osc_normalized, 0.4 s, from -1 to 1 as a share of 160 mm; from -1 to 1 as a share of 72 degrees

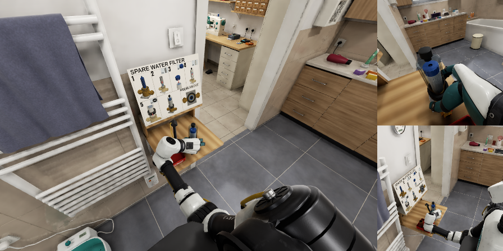R 486 -370 65, 56 -43 -71, -61 -79 -1, 70, tips 15 4 124, 24 89 126, 6 89 126, -10 41 59, -22 40 53. Base. Head -35 43. Camera 70 -50 684, 59 -42 -69, -57 -82 1

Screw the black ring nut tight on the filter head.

[-0.008, -0.022, 0.005, 0.001, -0.002, 0.574, -0.44, 0.000, 0.000, 0.000, 0.000, -0.006, -0.006, 0.000, -0.005, -0.006, 0.001, -0.004, 0.029, -0.002, -0.003, 0.018, 0.000, 0.000, 0.000, 0.000, 0.000]
